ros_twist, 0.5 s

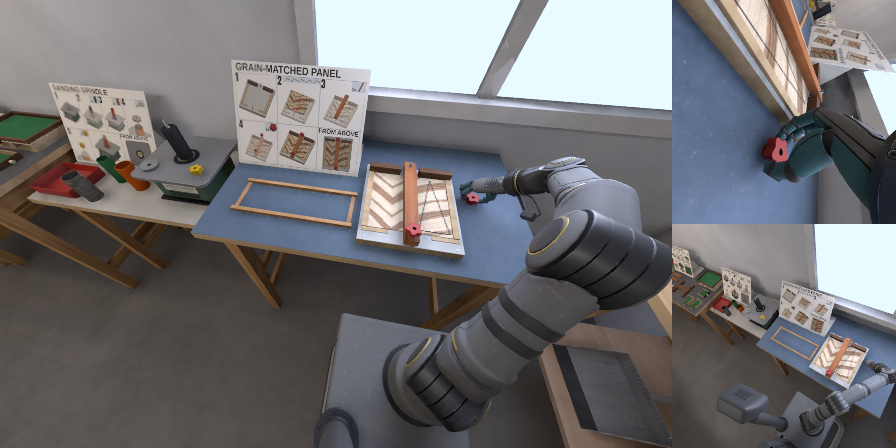R 538 -145 881, 37 -12 -92, 32 95 0, 31, tips 13 17 104, 20 61 105, 5 61 105. Base. Camera 12 172 1371, 59 11 -80, 18 -98 0

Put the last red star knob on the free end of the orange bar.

twist: {linear: {x: 0.012, y: 0.029, z: 0.094}, angular: {x: 0.00, y: 0.00, z: 0.00}}
gripper: {position: 0.015}
thumb: {thumb_x: -0.001, thumb_y: -0.005, thumb_z: 0.001}
index: {index_x: 0.001, index_y: 0.000, index_z: -0.001}
middle: {middle_x: 0.000, middle_y: -0.001, middle_z: 0.001}
cmd_vel: {linear: {x: 0.000, y: 0.000}, angular: {z: 0.000}}
